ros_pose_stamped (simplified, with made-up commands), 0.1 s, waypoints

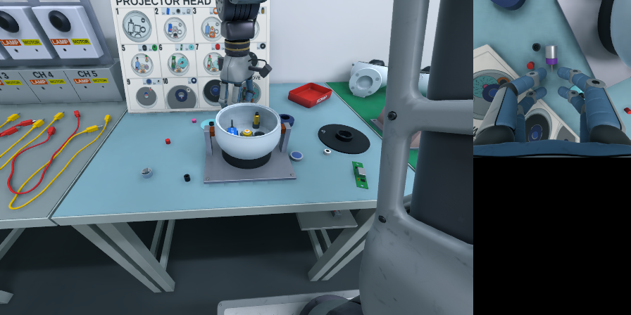R 819 148 795, 0 0 -100, -83 55 0, 16, tips 18 -16 147, 18 16 147, -18 17 146, -18 -18 146. Base. Head -4 43. Camera 317 184 1071, 73 -5 -68, -7 -100 0
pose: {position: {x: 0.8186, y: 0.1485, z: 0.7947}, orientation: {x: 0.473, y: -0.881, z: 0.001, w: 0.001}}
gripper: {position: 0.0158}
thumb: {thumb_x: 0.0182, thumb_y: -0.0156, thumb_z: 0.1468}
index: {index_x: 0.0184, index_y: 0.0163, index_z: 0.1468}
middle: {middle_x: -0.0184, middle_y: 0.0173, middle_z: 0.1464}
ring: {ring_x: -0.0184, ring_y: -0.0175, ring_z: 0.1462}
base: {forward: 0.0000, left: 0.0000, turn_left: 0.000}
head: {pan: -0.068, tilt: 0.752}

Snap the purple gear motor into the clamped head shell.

pose: {position: {x: 0.8186, y: 0.1485, z: 0.7767}, orientation: {x: 0.469, y: -0.883, z: 0.000, w: -0.002}}
gripper: {position: 0.0100}
thumb: {thumb_x: 0.0182, thumb_y: -0.0106, thumb_z: 0.1452}
index: {index_x: 0.0184, index_y: 0.0097, index_z: 0.1448}
middle: {middle_x: -0.0184, middle_y: 0.0110, middle_z: 0.1449}
ring: {ring_x: -0.0184, ring_y: -0.0113, ring_z: 0.1447}
head: {pan: -0.070, tilt: 0.752}
